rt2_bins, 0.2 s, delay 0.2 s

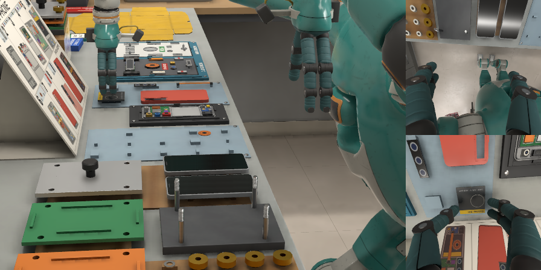R 614 -318 35, 1 0 -100, 2 100 0, 52, tips 0 -35 146, 12 34 147, -12 34 147. L 293 228 200, 0 0 -100, 0 -100 0, 126, tips 0 75 145, 12 -74 147, -12 -74 147. Base. Camera 561 1205 526, -10 -92 -38, -99 11 1

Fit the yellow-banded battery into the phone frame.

0 128 128 124 128 128 128 151 128 128 128 128 128 128 128 128 128 128 128 128 128 128 128 0 128 128 128 128 128 128 128 128 128 128 128 128
